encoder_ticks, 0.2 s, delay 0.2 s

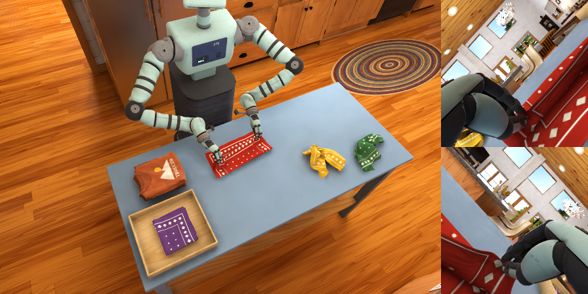R joints 52 56 -74 111 3 -66 115, 542 -159 897, 53 9 -84, 83 13 54, 0, tips 13 36 103, 19 45 105, 4 45 105. L joints 71 44 -106 116 13 -100 150, 478 95 874, 57 -7 -82, -81 10 -57, 0, tips 13 -36 103, 17 -47 105, 3 -44 103. Torso joints 279. Base. Camera 1203 -503 2098, -50 27 -82, 43 90 3
2635,2683,1201,3316,2078,1293,3355,0,13,36,103,19,45,105,4,45,105,2854,2545,842,3373,2195,911,3754,0,13,-36,103,17,-47,105,3,-44,103,279,0,0,2048

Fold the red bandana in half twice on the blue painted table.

2592,2677,1198,3326,2012,1275,3387,0,15,51,97,17,34,100,4,41,102,2854,2545,842,3372,2194,911,3754,0,15,-49,97,17,-35,100,3,-42,102,279,0,0,2048
